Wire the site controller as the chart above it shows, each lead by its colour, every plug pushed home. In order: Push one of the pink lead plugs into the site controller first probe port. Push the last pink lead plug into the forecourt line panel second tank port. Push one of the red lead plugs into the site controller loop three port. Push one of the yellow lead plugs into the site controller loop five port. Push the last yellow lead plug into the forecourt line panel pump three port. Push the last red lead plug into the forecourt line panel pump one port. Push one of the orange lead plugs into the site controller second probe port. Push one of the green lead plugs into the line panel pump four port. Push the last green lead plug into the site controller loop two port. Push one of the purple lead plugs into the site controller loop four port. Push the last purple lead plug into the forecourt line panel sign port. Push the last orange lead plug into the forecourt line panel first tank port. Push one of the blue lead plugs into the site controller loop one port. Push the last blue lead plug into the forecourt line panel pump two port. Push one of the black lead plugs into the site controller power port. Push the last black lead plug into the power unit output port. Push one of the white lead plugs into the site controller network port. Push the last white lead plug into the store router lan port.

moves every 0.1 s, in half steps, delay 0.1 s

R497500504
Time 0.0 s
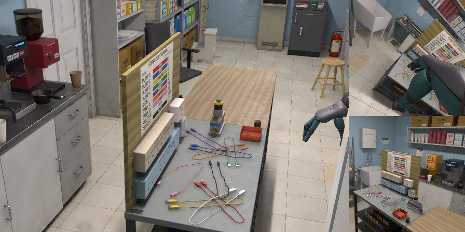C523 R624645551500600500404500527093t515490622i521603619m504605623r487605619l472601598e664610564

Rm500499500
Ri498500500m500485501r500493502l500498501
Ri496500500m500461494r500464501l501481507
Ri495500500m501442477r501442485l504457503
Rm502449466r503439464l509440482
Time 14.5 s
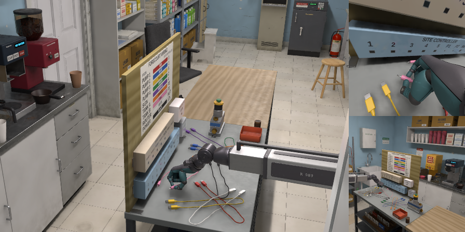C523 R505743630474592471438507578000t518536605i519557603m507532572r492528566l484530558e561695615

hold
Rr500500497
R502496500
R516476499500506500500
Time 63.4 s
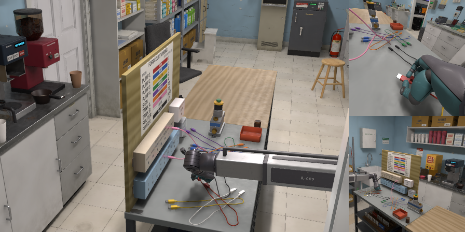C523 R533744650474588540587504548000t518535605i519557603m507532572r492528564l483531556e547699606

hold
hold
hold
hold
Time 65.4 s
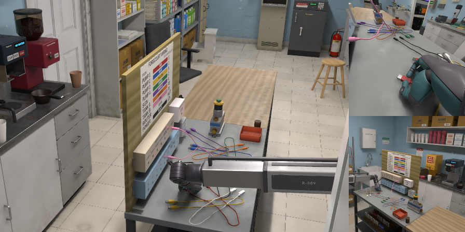C523 R519753642475588541587503548000t519534605i519558602m507532570r492529564l483531556e533707600

Rt499496500i499505503
R498510500t498492501i498510504m500500504r500500503l500500503
R498510500500502500500i498511504m500501507l500500508
Rt500498499i499505501m500500509r500502509l500500507
R500500502t500501499m500503510l500501509
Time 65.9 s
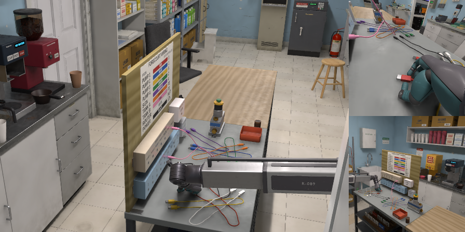C523 R519754641475588541588503548007t517527605i518566605m507532575r492529568l483530560e533708600

Rm500502506r499501504
Rm500502505r499501503l500501505
Rm500501503r499501503l500502504
Rm500501503r500501503l500501502
R500500502500498500500t500501500m499501503l500501502
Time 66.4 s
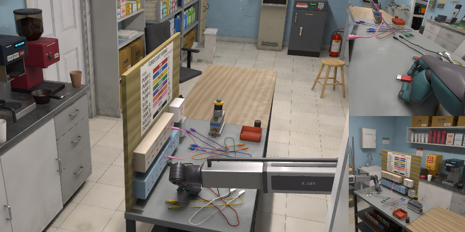C523 R519754642475588541588503548007t517529604i518567605m507535584r491531577l482532569e533708600

R500500502500492500500i500500501m499501502l500500502
R502500502500484500500
R504500503498480500500m500501501
R504500503498482500500
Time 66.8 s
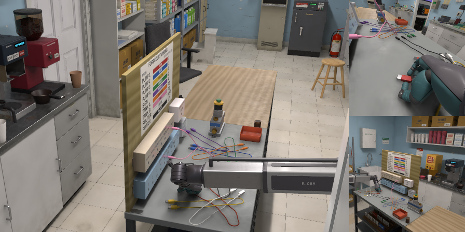C523 R519754642472588538584503555007t517530604i518566606m506536586r491532578l482532570e536707599

R502500502500490500500
R500502500
R498504500
R500506502t500501500i500498499
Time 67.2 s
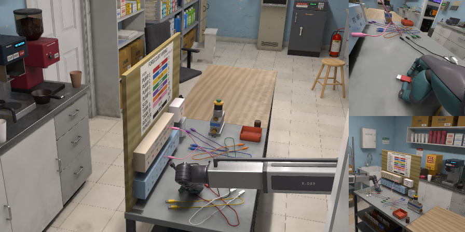C523 R519754642470588536580503560007t517530604i518567606m506536587r491532578l482532570e538708599

R500508502t500504500i500495499
R498508502
R498508500t500504500i500496500
Ri501496500
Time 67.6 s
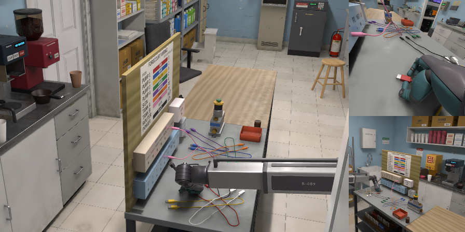C523 R519755642470588536580503560001t518533604i518562604m506536587r491532578l482532570e538708599

hold
Rt499501499i500497499m500500499l501500500
Rt500508495i501491495m500499496r500499496l501500497
Rt501515491i503485490m500498496l502499496
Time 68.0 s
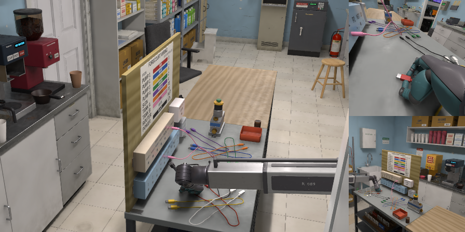C523 R520755642470588536580503560000t518533604i519560604m506536586r491532578l482532570e538708599

Rt501517490i503485489m500498496r500499496
Rt501519489i504483489m500498496r500499496l502500496
R499498504m500498496r500499496l502500496
R499492504m501499496r500499496l501499496
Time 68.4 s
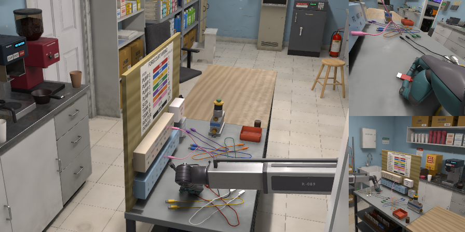C523 R519755641470588536580503560000t519535604i519558603m506534581r492530573l483531565e538708599

R500486502t501517489i503485490m501499496r500499496l501499496
R500480500t501512492i502489493m500499496r500499496l500499496
R500474500t500508495i501492496m500499496r500499496
R500470502m500499496r500499496l500500498
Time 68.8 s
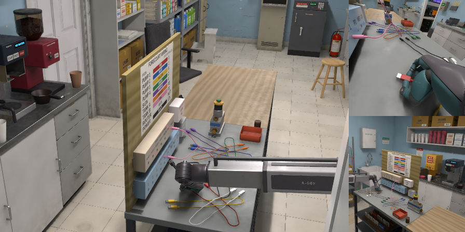C523 R520751642470588536580503560000t518535605i523558604m507532576r492529569l483530560e538704599

R500464502t501508494m500499496r500500496
R500460502m500500497r500500496l501501499
R500474502
hold
